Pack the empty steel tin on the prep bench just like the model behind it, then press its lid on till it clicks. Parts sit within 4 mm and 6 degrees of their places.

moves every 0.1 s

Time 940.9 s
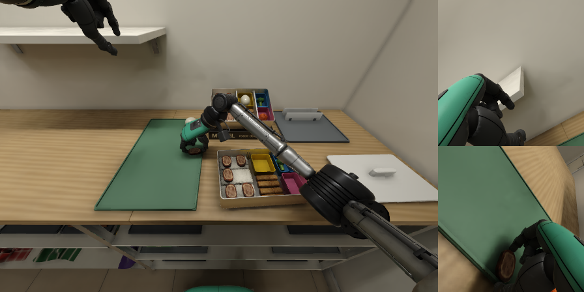C542 R477596348495598519401497485033t515513624i515579625m506544573r490540565l479539559e560570288 L444510342500582558503558419020t516478624i515428626m506457574r490460566l479461560e380519250 E500534

Rt500503500m500500498r500501498
Rt500502500l500500499
hold
Ri501497500
hold
R500499501
R500494500i500497500
R500487500
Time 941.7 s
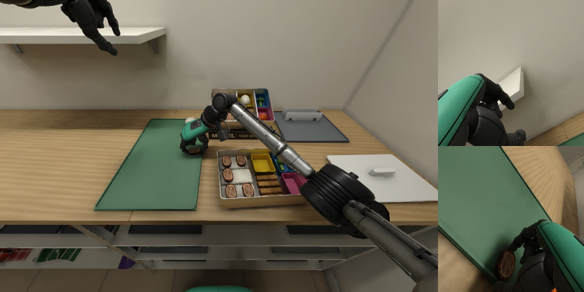C542 R477595348495598519401498485032t515515624i515578625m506544572r490541564l479539558e559569289 L444510342500582558503558419020t516478624i515428626m506457574r490460566l479461560e380519250 E500534

R500478500501500499500t500502500
R500473500t500502500i500498500
R500476499t500502500i500498500
R500487499t500502500i500498500
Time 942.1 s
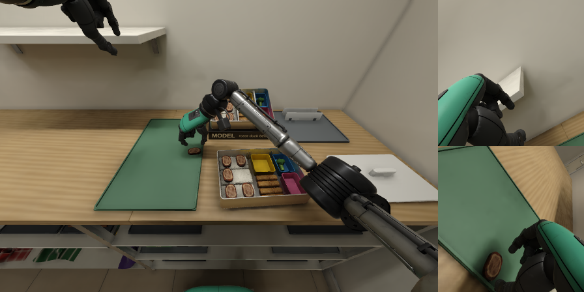C542 R477586348496598520401499485028t515517624i515576625m506544572r490541564l479539558e559565291 L444510342500582558503558419020t516478624i515428626m506457574r490460566l479461560e380519250 E500534

Rt500503500i500497500m500500503r500499503l500500502
Rt500505500i500495500
Ri500495500
Rt500504500i500495500
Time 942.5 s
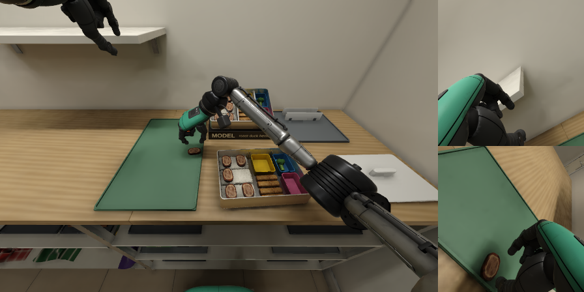C542 R477585348496598520401499485022t516521624i515571625m506544574r491540566l479539559e559565291 L444510342500582558503558419020t516478624i515428626m506457574r490460566l479461560e380519250 E500534

Rt500504500i500495500
Rt500504500i500495500
Rt499504500i500495500
R500498500t499505500i500495500
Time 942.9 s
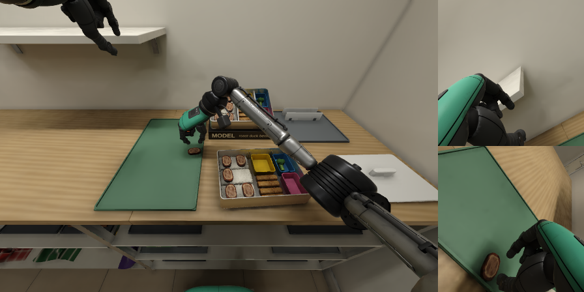C542 R477585348496598520401499485015t516525625i515566626m506544574r491540566l479539560e559565291 L444510342500582558503558419020t516478624i515428626m506457574r490460566l479461560e380519250 E500534

R500494500t499505500i500495500
R500490500t500505500i500494500
R500487499t500505500i500494500
R499488500t500495500i499507500
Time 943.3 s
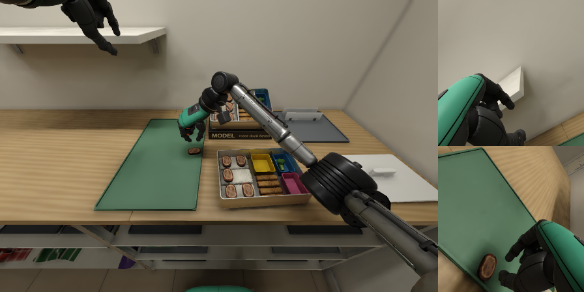C542 R477581348496598520401499485005t515531625i516559626m506544575r491540566l479539560e559564291 L444510342500582558503558419020t516478624i515428626m506457574r490460566l479461560e380519250 E500534

R497493501500501499500t500488500i499515500
R496499501499502499500t500483500i499520500
Rt500482500i500520500
hold
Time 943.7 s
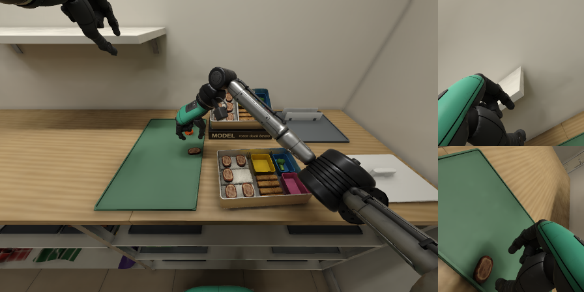C542 R476580348497598519401499487031t515516625i515578626m506544575r491540566l479539560e557562292 L444510342500582558503558419020t516478624i515428626m506457574r490460566l479461560e380519250 E500534

R500499500
hold
hold
hold
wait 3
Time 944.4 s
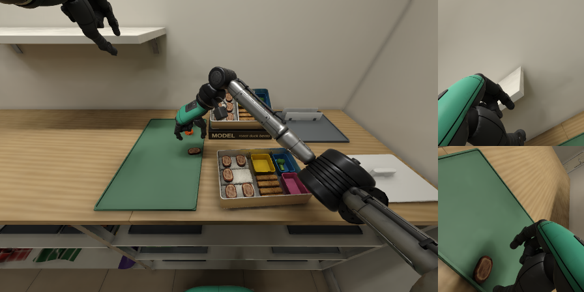C542 R476580348497598519401499487041t515509625i515585626m506544575r491540566l479539560e557562292 L444510342500582558503558419020t516478624i515428626m506457574r490460566l479461560e380519250 E500534

R503506500501499501500
R505513500501499502500
R504520500500499502500
R502523500
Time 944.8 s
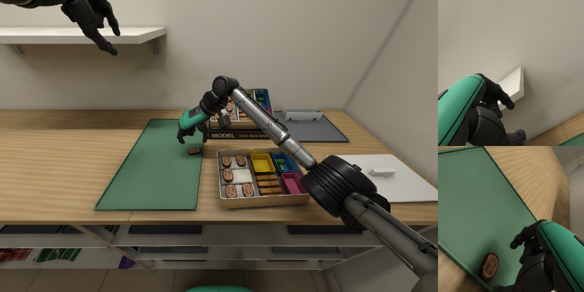C542 R477586348494598520401497485041t515509625i515585626m506544575r491540566l479539560e559565291 L444510342500582558503558419020t516478624i515428626m506457574r490460566l479461560e380519250 E500534

R500525500
R500523500
R500519499
R500513499
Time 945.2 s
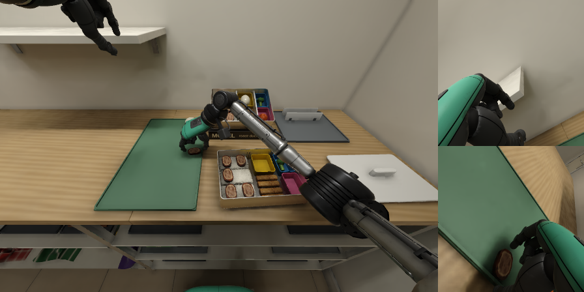C542 R477595348494598520401497485041t515509625i515585626m506544575r491540566l479539560e559569289 L444510342500582558503558419020t516478624i515428626m506457574r490460566l479461560e380519250 E500534

R500507500
hold
hold
Rt500504500i500499500
Rt500506500i500497500
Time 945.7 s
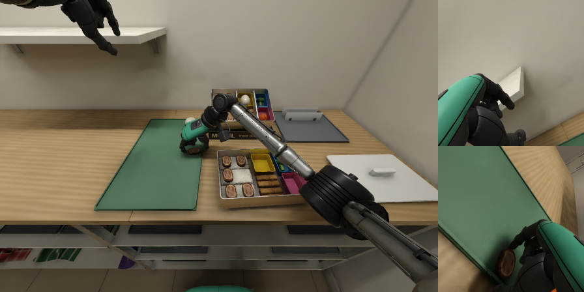C542 R477596348494598520401497485039t515510625i515585626m506544575r491540566l479539560e559570288 L444510342500582558503558419020t516478624i515428626m506457574r490460566l479461560e380519250 E500534

hold
Rt500504500i500497500
Ri500496500
Rt500498500
Ri500496500
Ri500496500
Ri500496500
Ri500495500
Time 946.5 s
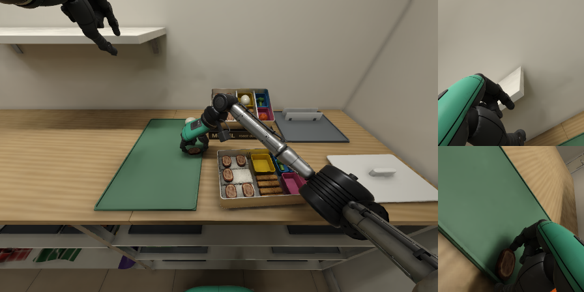C542 R477596348494598520401497485036t515512625i515581626m506544575r491540566l479539560e559570288 L444510342500582558503558419020t516478624i515428626m506457574r490460566l479461560e380519250 E500534

hold
Ri500494500
hold
Rt500502500i501497500m500500499r500500499
Rm500500498r500500498l500500499
Rt500503499i501497499m500500498l500500498
Rm500500498
Rt500502500r499501499
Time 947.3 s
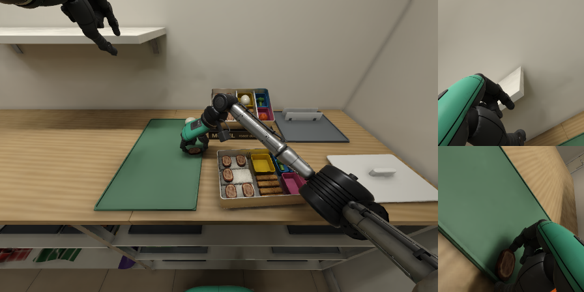C542 R477596348494598520401497485033t515514624i515579625m506544572r491540565l479539558e559570288 L444510342500582558503558419020t516478624i515428626m506457574r490460566l479461560e380519250 E500534

hold
hold
R500494500r500500499
R500487500
R500478500500500499500i500497500m500500499
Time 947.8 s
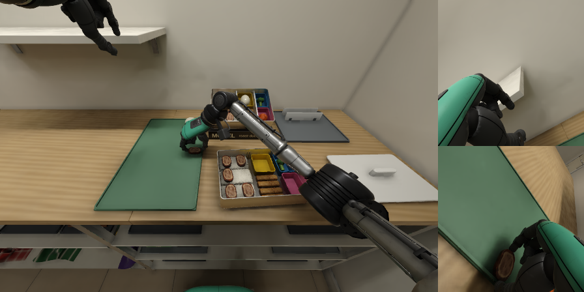C542 R477593348494598520401497485031t515515625i515578625m506544572r490540563l478539558e559569289 L444510342500582558503558419020t516478624i515428626m506457574r490460566l479461560e380519250 E500534

R500472499i500497500
R500475499500500499500t500501500
R500487500t500502500i500498500
Rt500503500i500498500m500500503r500500503l500500502
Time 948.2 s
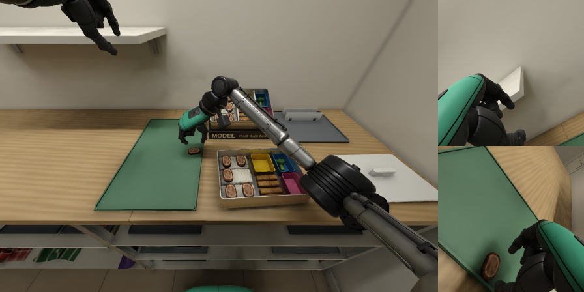C542 R477585348496598520401499485029t515516625i515575625m506544571r490540563l478539558e558565291 L444510342500581558503558419020t516478624i515428626m506457574r490460566l479461560e380519250 E500534

Rt500505500i500496500
Rt500505500i500496500
Rt500505500i500496500
Rt500505500i500496500m500500501
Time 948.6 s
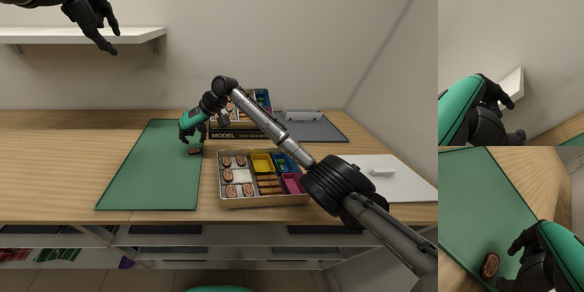C542 R477585348496598520401499485021t515521625i515571625m506544574r490540566l478539559e558565291 L444510342500582558503558419020t516478624i515428626m506457574r490460566l479461560e380519250 E500534

Rt500505500i500496500
Rt500505500i500496500
R500497500t500505500i500496500
R500493500t500505500i500496500
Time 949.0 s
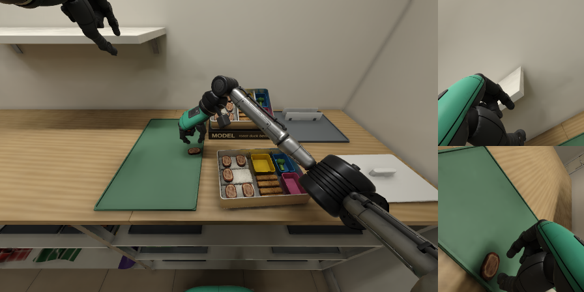C542 R477585348496598520401499485013t515527625i515566625m506544574r490540566l478539559e558565291 L444510342500582558503558419020t516478624i515428626m506457574r490460566l479461560e380519250 E500534

R500488499t500505500i500496500
R500486499t500498500i500503500
R498489500t500491500i500509500
R496496501t500485500i500515500
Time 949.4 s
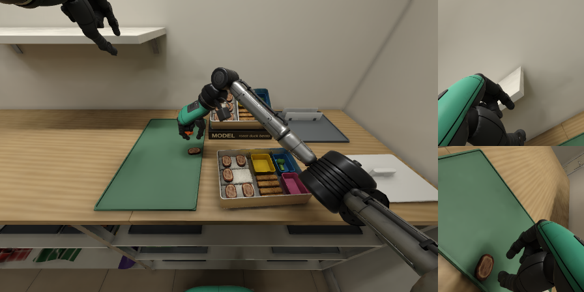C542 R477580348496598520401499485014t515527625i516567625m506544574r490540566l478539559e558563292 L444510342500582558503558419020t516478624i515428626m506457574r490460566l479461560e380519250 E500534

Rt500482500i500517500
Rt500486500i500513500
hold
hold
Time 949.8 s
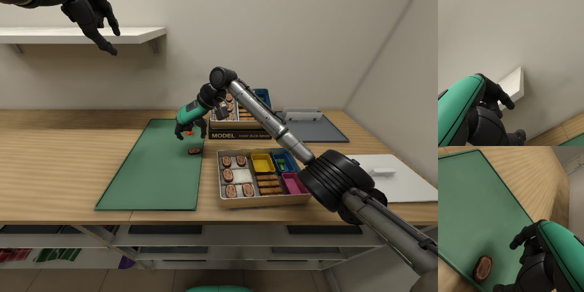C542 R476580348496598520401499485040t515509625i516584625m506544574r490540566l478539559e557562292 L444510342500582558503558419020t516478624i515428626m506457574r490460566l479461560e380519250 E500534

hold
hold
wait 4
R501506499500499500500
R503512499500499501500
